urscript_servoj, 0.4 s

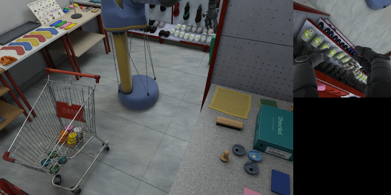R joints 127 69 -121 117 -79 7 33, 674 -477 1148, 18 4 -98, -23 97 0, 72, tips 0 -48 177, 15 46 178, -15 47 178. Torso joints 775. Base. Camera 112 -2025 1893, 0 72 -69, 100 -4 -5
servoj([2.2176, 1.1965, -2.1051, 2.0379, -1.3864, 0.1261, 0.5793])
rq_move(134)
set_thumb([0.000, -0.048, 0.177])
set_index([0.015, 0.046, 0.178])
set_middle([-0.015, 0.047, 0.178])
set_torso([0.775])
set_base([0.000, 0.000, 0.0000])

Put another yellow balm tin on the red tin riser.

servoj([2.2180, 1.2159, -2.1050, 2.0595, -1.3901, 0.1295, 0.5834])
rq_move(132)
set_thumb([0.000, -0.049, 0.177])
set_index([0.015, 0.047, 0.178])
set_base([0.000, 0.000, -0.0004])
